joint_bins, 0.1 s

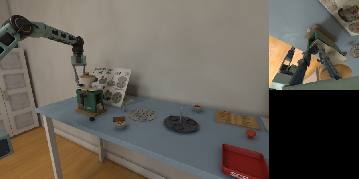R joints -23 44 -23 60 7 90 137, 583 72 192, -19 -18 -97, 73 -69 -2, 25. Torso joints 349. Base. Camera -81 -690 373, 86 45 -25, 46 -89 -2

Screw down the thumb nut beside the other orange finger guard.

128 128 128 128 129 128 130 37 128 128 128 128
